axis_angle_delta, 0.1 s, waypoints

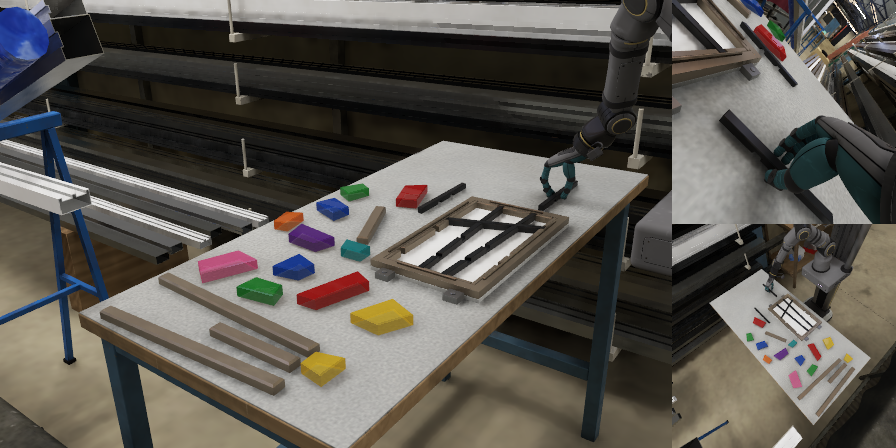R 453 -188 16, 0 0 -100, 100 1 0, 18, tips 13 24 105, 18 55 106, 3 55 105. Base. Camera -114 1218 575, 61 -69 -39, -76 -64 -4

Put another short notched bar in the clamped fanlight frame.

position: 0.0 0.0 -0.5; rotation: -0.29 -0.96 -0.03 0.1; gripper: 1.1; thumb: 0.0 0.5 0.0; index: 0.0 -0.5 0.0; middle: 0.0 -0.4 0.0
base: 0.0 -0.1 0.0
